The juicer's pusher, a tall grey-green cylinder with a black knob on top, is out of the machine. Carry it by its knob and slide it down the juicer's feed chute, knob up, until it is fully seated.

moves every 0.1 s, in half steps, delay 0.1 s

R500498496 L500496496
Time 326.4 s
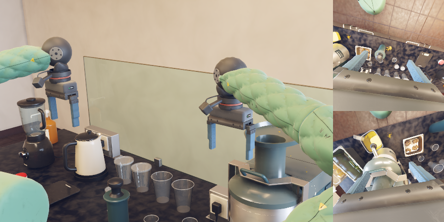C516 R541605499500600500428500569110e574570379 L419592541500600500428500569110e301568506

R488494504504498498500 L488494502
R467490515507498496500 L466492513
R442486528510496493500 L442490523
R424484539512494492500e465480550 L423488533
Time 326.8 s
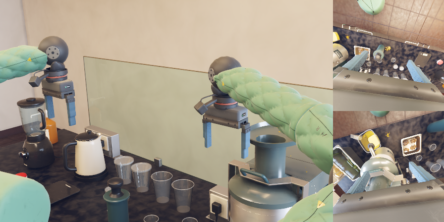C516 R537604502502600503427499568110e573569380 L414591544500600500428500569110e299571506

R411486546515494490500e459476555 L410486540
R409490547516494487500e457480556 L408484541e467534492
R409496547517492489500e456484559 L414484538e469506471
R408500545517492489500e453486561 L422484531e473484457
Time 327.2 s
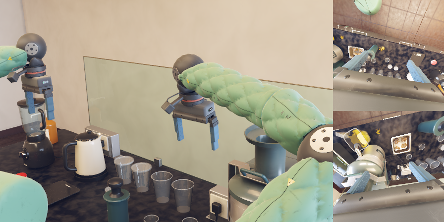C516 R517602514510599513423499564110e565563389 L395589554501600499428501569110e290582506

R411508541517494489500e451488561 L439484525e482474457
R409516542517494489500e449490562 L453486518e489484474
R408524545517492489500e448492565 L468492512e496496493
R407530546517492489500e445494564
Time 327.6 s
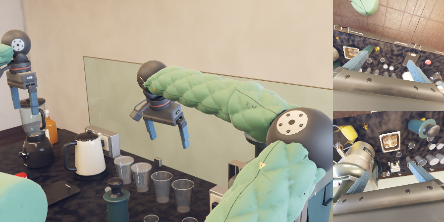C516 R497605524517595526420498560110e555559399 L382587559500600500428501569110e284580497

R409538542517492489500e446496562
R412542539517492489500e445498560
R418546533518494491500e445502560 L501494493
R417554532517494489500e442506562 L501494493
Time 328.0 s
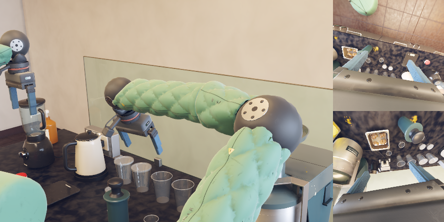C516 R477614534524589538417499555110e544557411 L381587560500600500427500569110e283580497

R420556532517492489500e439508565
R421558534517492489500
R426562536517492489500
R432564538517492489500
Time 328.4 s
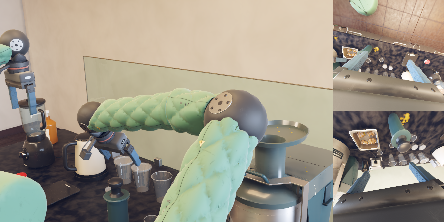C516 R460627542529582550414499551110e531556422 L381587560500600500428500569110e283580497

R443560538512494492500
R458560535507498496500
R474548529
R490536521
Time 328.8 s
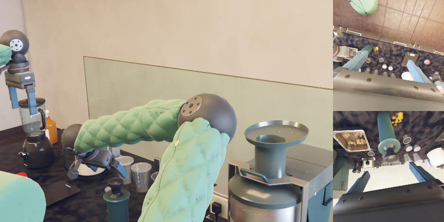C516 R448641551531576557412500548110e520561434 L381587560500600500428500569110e283580497

R501520511
hold
hold
hold
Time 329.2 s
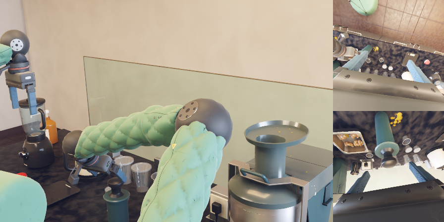C516 R448646554531576557412500548110e518564438 L381587560500600500428500569110e283580497

hold
hold
hold
R502494495 L503494494
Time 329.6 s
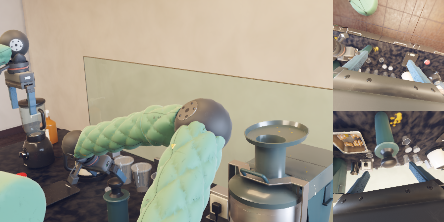C516 R448645554531576557412500548110e518564438 L381587560500600500428500569110e283580497

L503492492
hold
R500496496
hold
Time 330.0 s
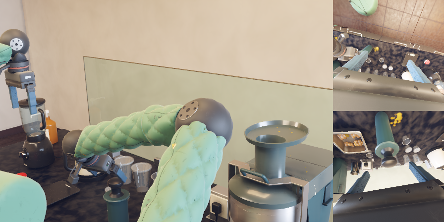C516 R448645553531576557412500548110e518564437 L381586559500600500428500569110e283579497

R501500497
R505510506e489516517
R511522517e488524524
R515538528
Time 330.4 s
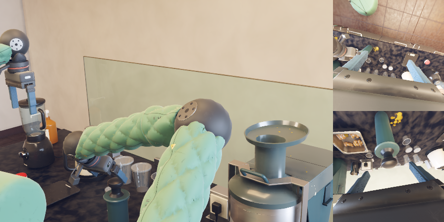C516 R449647555531576557412500548110e518564438 L381586560500600500428500569110e283579497

R520548535
R519546533
R516536526
R508522516
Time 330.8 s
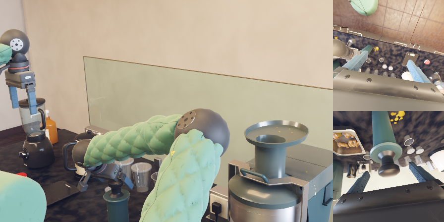C516 R453657563531577556412500548110e517571443 L381586560500600500428500569110e283579497

R506510508
R503504501
hold
hold
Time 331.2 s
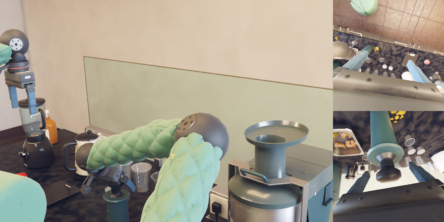C516 R454660565531576557412500548110e517574445 L381586559500600500428500569110e283579497

hold
R501496497500500500460
R501496497500500500460
R501496497500500500460
R500496496500500500460
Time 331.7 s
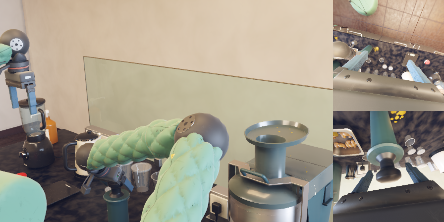C516 R454660565531576557412500548080e517574445 L381586560500600500428500569110e283579497

R500496496500500500460
R501496497500500500460
R501496497500500500490
R500496496500500500490
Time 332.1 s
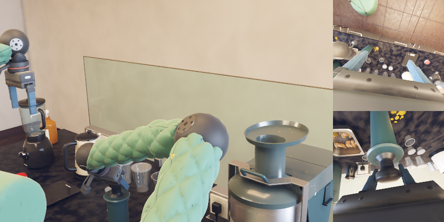C516 R454660565531577556412500548055e517574445 L381586560500600500428500569110e283579497

R500490496500500500490
R501480497
R501460497
R500440496
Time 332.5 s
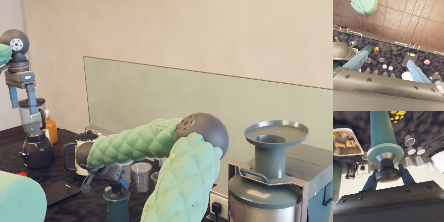C516 R454659565531577556412500548055e517573445 L381586560500600500428500569110e283579497

R504418491
R511400490502502499500
R520394487503506501500e495468478
R532390483503508501500
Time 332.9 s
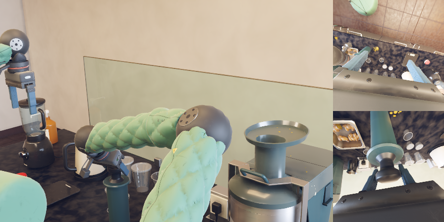C516 R455643564531577556412501548055e518567440 L381586560500600500428500569110e283579497

R541396479500508500500
R551402476500508500500
R559406474500510500500
R564410471503510501500
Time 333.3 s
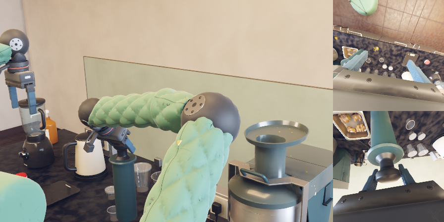C516 R464621561534577554415500553055e522559431 L381586560500600500428500569110e283579497

R565412469502508499500
R567412468502508499500e518478466
R565414469500508500500e513480469
R567412468500510500500
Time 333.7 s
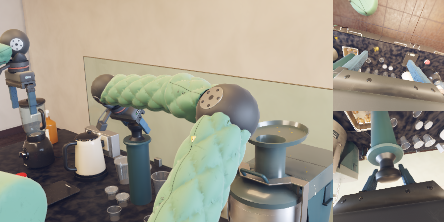C516 R478603555538577552419500559055e528552420 L381586560500600500428500569110e283579497

R565414469500510500500
R566414470503508501500
R567414468503508501500
R567414468500508500500
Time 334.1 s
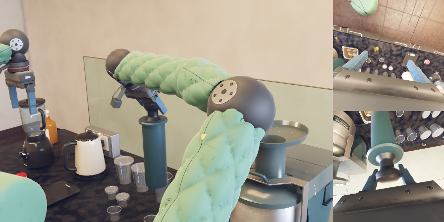C516 R492585549541577549423500564055e533547410 L381586560500600500428500569110e283580497

R563416470500508500500e500488482
R555424472502508499500e499488485
R548432475e502494490
R542442481e503498496
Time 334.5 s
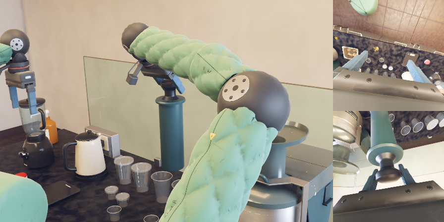C516 R506568543544577547427500568055e535543402 L381586560500600500428500569110e283580497

R534454483e500502500
R528462484e499502503
R520470487
R512478489
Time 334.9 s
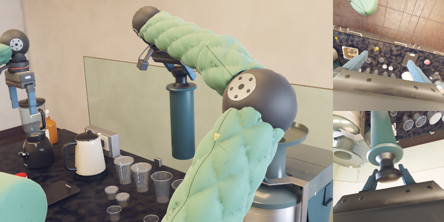C516 R514558540544577547427500569055e537542398 L381586560500600500428500569110e283580497

R507486492
R503488494
R502492495
hold
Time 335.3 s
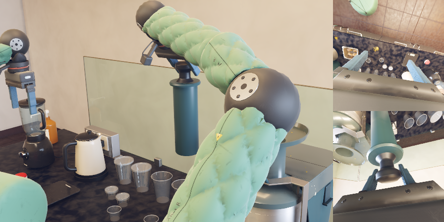C516 R516555539544576547427500569055e537542397 L381586560500600500428500569110e283580497

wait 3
R499494494
hold
R499496494
hold
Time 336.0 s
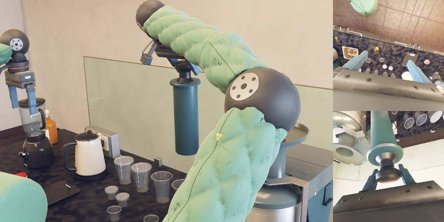C516 R516555538544576547427500569055e537542397 L381586560500600500428500569110e283580497

hold
R512478489
R528460484
R541440479
R551430476
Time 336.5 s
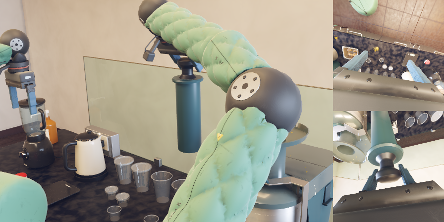C516 R519551537544577547427500569055e538541395 L381586560500600500428500569110e283580497

R558424472
R561426471500500500500
R569432469e498498501
R576444465e507502496
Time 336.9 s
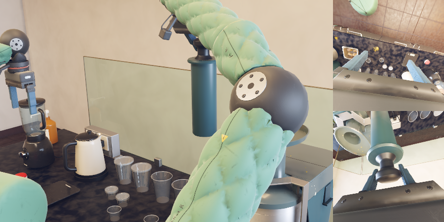C516 R531536532544577546427501569055e538540392 L381586559500600500428500569110e283580497

R584462461501502502500e518508491
R591476458
R592488457500500500500
R591494458
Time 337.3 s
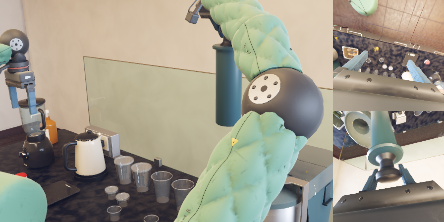C516 R549528525544577546428500569055e543541386 L381586560500600500428500569110e283580497

R581496460
R568496465
R555502472
R544508477
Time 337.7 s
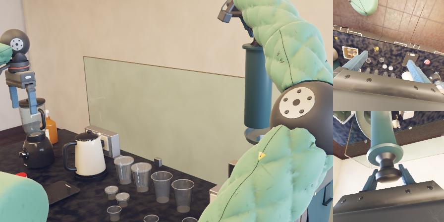C516 R567528517544577546427500569055e551544379 L382586560500600500428500569110e283580497

R529518483
R516524487e512512501
R507524492e509510504
R501520493e507510510
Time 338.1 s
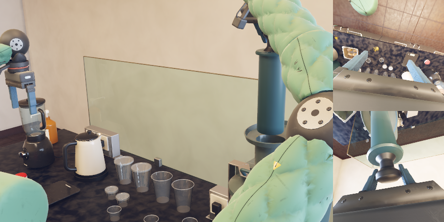C516 R574533515544577546428500569055e556547375 L381586560500600500428500569110e283580497

R497520495e506510512
R499518494
R500514496
R502510495
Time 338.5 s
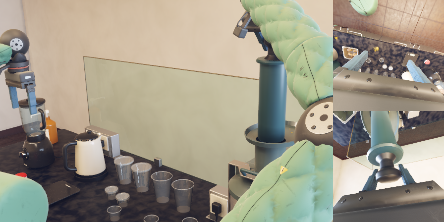C516 R575538514544577546428500569055e558548373 L381586560500600500428500569110e283580497

hold
R499500494
hold
hold
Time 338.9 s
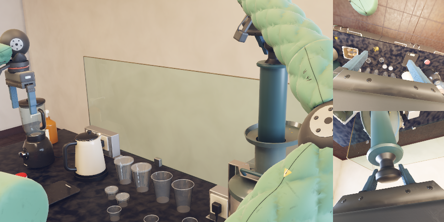C516 R575540514544577546428500569055e559549373 L381586560500600500428500569110e283580497

R500512496
R500530496
R502550495
R502564495
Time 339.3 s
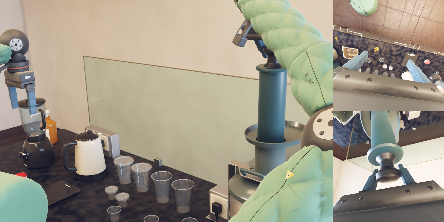C516 R575543514544577546428500569055e561550372 L381586560500600500428500569110e283580497

R502576495e524526499
R498584496e525528501
R497590495e526532502
R498592496e527534504
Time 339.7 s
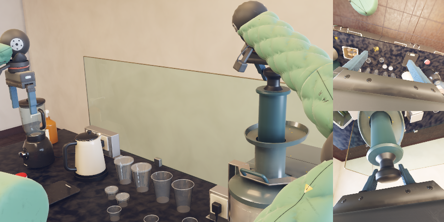C516 R575560514544577546428500569055e566555368 L382586560500600500428500569110e283580497

R500590496e525532505
R500584496e522530507
R499572494
R499556494
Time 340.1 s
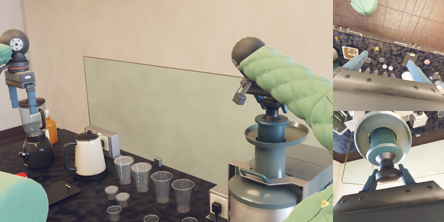C516 R575581515544577546428500569055e572562366 L381586560500600500428500569110e283580497

R499538494
R500526496
R498514496
R498508496
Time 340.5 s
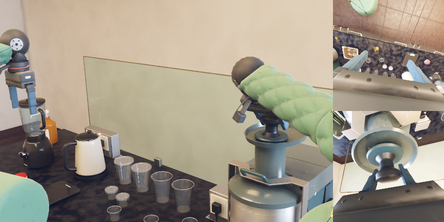C516 R575591514544577546428500569055e575565365 L381586560500600500428500569110e283581497

R500502496
hold
hold
R502502495500500500535
hold
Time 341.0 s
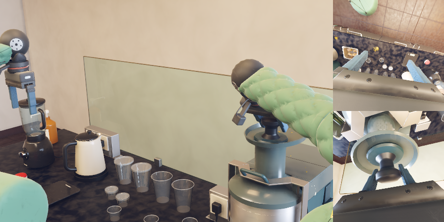C516 R575592515544577546428500569055e575566365 L381586560500600500428500569110e283580497

hold
hold
hold
hold
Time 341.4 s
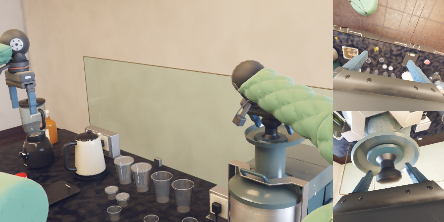C516 R575593514544577546428500569090e575566365 L381586560500600500428500569110e283580497

R496490493
R491478487
R482460478
R473442469e485476497
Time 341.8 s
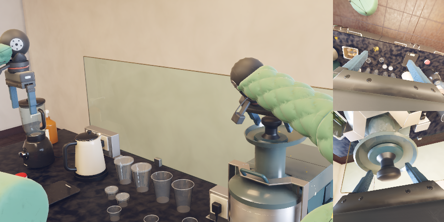C516 R574590513544577546428501569090e575565364 L381586560500600500428500569110e283580497

R470428464e480470492
R466420461
R467422463
R473426465
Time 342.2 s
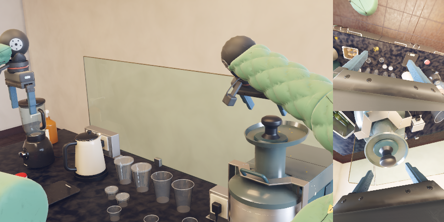C516 R566575506544577546427501569090e571559360 L381586559500600500428500569110e283581497

R478438471
R484450477
R490470485e486486507
R494486492e492492511
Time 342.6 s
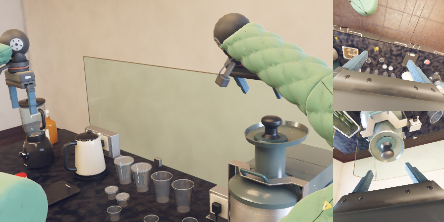C516 R562563501544577546428500569090e568555357 L381586560500600500428500569110e283580497

R497494495
hold
hold
hold
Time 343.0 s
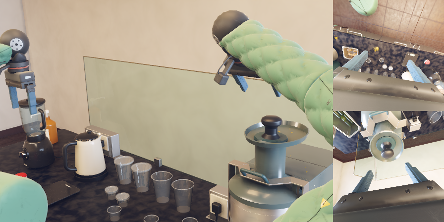C516 R562562501544577546428501569090e567553357 L381586560500600500428500569110e283580497

hold
hold
hold
hold
